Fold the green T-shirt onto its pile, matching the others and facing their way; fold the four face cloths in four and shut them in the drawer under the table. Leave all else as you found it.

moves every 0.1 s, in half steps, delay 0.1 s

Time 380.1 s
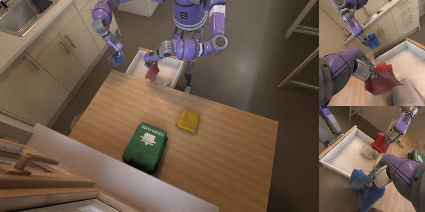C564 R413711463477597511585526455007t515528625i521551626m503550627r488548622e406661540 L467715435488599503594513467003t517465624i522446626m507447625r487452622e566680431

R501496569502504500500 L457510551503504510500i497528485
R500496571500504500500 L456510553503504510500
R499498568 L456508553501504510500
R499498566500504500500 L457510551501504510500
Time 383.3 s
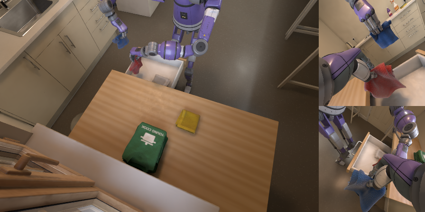C564 R416710503478597513582526449007t514528625i521551626m503550627r488548622e413648578 L438729462467594508586534463003t517464624i521445626m507447626r487452622e547695443

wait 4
L485532504
L471562508
L469568508
L478562501
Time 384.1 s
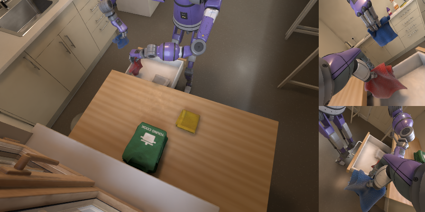C564 R416710503478597513582526449007t514528625i521551626m503550627r488548622e413648578 L434737463467594509586534463003t517464624i521445626m507447626r487452622e542698448

L490556497498498502500
L503550492
L514542486496498499500
L523540481496498497500
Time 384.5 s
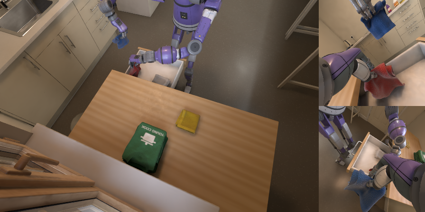C564 R416710503478597513582526449007t514528625i521551626m503550627r488548622e413648577 L432749462466594507587534463003t517464624i521445626m507447626r487452622e542702452

L531536480496498497500
L536536477494498497500e527506492
Re499508504 L536534475495500495500
L536534477497500494500
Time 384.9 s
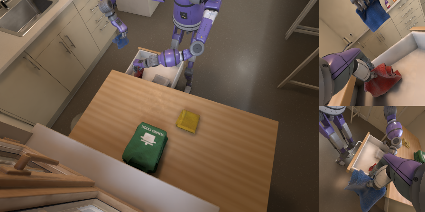C564 R416710503478597513582526449007t514528625i521551626m503550627r488548622e414649578 L439757457468595504588531463003t517464624i521445626m507447626r487452622e547704451

L536536477497500492500
L536536477495500491500
L531536480495500491500
L527534483497500492500
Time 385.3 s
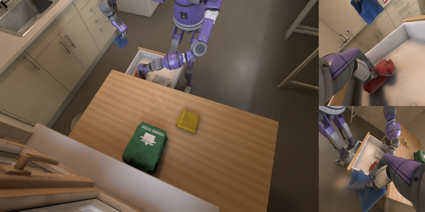C564 R416710503478597513582526449007t514528625i521551626m503550627r488548622e413649578 L447765452474597501589524462003t517464624i521446626m507447626r487452622e550705450

L520532485497500492500
L516526486
L509516493498500498500
L505506497
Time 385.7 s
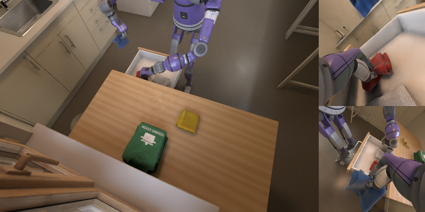C564 R416710503478597513582526449007t514528625i521551626m503550627r488548622e413649578 L451771449479598500590520462003t517465625i521446626m507447626r487452622e551706451

hold
hold
Lt504455475i497528485
Lt502467484i498517491m498507495r500494500
Lt499494496i499496498m498491499r500486501
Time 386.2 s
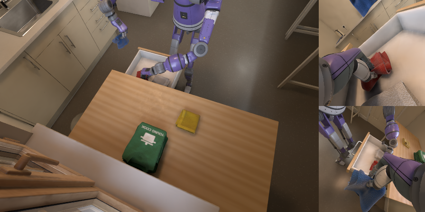C564 R416710503478597513582526449007t514528625i521551626m503550627r488548622e413649578 L452771449479598499590519462003t517464625i519445626m506447626r487451622e551706451

Lt498515500i502483499m498483499r499478501
Lt499518500i504483500m500485500r500479500
Lt499518500i503484500m500485500r501488498
Lt500508500i501494500m500493500r501494498
